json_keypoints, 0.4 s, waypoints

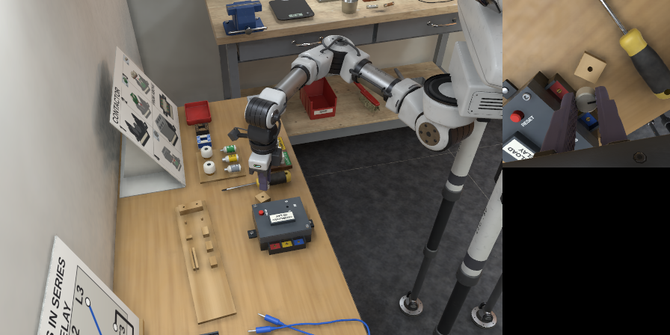R 672 100 80, 0 0 -100, -10 -99 0, 20. Base. Camera 498 966 926, 17 -72 -67, -98 -18 -6
{"arm": {"points": [671.6, 99.6, 200.3, 674.0, 120.0, 80.4, 669.9, 79.8, 80.3]}, "base": [0.0, 0.0, 0.000]}

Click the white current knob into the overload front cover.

{"arm": {"points": [635.6, 130.6, 216.6, 641.9, 137.7, 96.5, 628.9, 122.5, 96.6]}, "base": [-0.2, 0.0, 0.000]}
